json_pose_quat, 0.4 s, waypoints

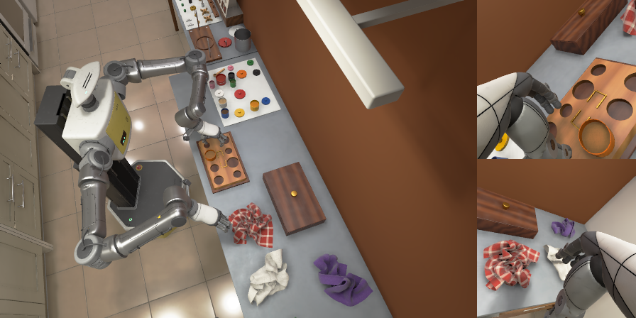R 576 -458 1116, 0 0 -100, 97 -26 0, 104, tips 9 -10 133, 25 112 135, 7 113 135, -11 113 131. L 546 -14 958, 0 1 -100, -100 2 0, 60, tips 12 -12 134, 26 -89 135, 7 -89 136, -11 -43 71. Base. Camera 723 -833 2366, -3 46 -89, 100 1 -3
{"right": {"position": [0.576, -0.458, 1.116], "rotation": [0.000, -0.793, -0.609, 0.000], "gripper": 0.104, "thumb": [0.009, -0.010, 0.133], "index": [0.025, 0.112, 0.135], "middle": [0.007, 0.113, 0.135], "ring": [-0.011, 0.113, 0.131]}, "left": {"position": [0.546, -0.014, 0.958], "rotation": [0.002, -0.699, 0.715, 0.003], "gripper": 0.060, "thumb": [0.012, -0.012, 0.134], "index": [0.026, -0.089, 0.135], "middle": [0.007, -0.089, 0.136], "ring": [-0.011, -0.043, 0.071]}, "base": [0.000, 0.000, 0.000]}

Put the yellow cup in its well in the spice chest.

{"right": {"position": [0.577, -0.458, 1.116], "rotation": [0.000, -0.793, -0.609, 0.001]}, "left": {"position": [0.632, 0.104, 0.961], "rotation": [-0.001, -0.731, 0.682, 0.002], "gripper": 0.061, "index": [0.025, -0.089, 0.135]}}
